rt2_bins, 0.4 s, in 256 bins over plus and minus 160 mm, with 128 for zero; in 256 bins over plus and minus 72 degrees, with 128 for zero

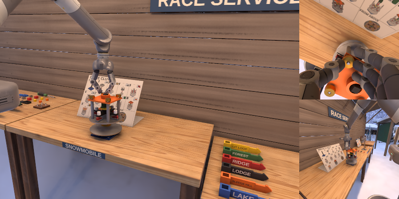R 631 -92 238, 0 0 -100, 42 -91 0, 15, tips 0 -21 175, 30 18 178, 0 18 178, -30 18 178. Base. Camera -290 -714 496, 90 34 -27, 36 -93 5

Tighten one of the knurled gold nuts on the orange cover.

0 126 128 128 128 128 39 230 128 128 129 128 128 128 128 128 128 128 128 128 128 128 128
